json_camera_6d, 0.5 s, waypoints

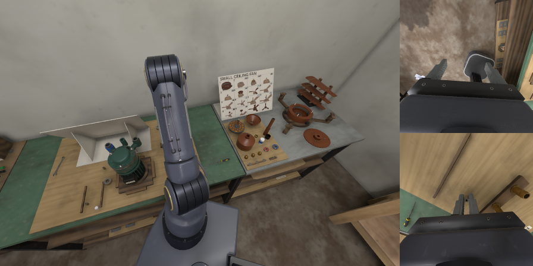R -112 102 862, 0 62 79, -84 -43 33, 10. L -545 568 146, 1 61 79, -3 -79 61, 92. Base. Head -76 52. Camera 792, 0 -62 -78
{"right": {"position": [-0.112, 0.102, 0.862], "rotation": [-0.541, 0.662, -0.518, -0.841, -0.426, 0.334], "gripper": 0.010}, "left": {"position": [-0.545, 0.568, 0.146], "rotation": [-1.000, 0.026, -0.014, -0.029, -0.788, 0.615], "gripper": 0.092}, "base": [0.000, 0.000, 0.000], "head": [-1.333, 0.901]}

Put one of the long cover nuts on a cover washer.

{"right": {"position": [-0.219, 0.083, 0.692], "rotation": [-0.152, 0.776, -0.612, -0.988, -0.118, 0.096], "gripper": 0.000}, "left": {"position": [-0.546, 0.569, 0.145], "rotation": [-1.000, 0.026, -0.013, -0.029, -0.789, 0.614], "gripper": 0.092}, "base": [0.000, 0.000, 0.000], "head": [-1.333, 0.901]}
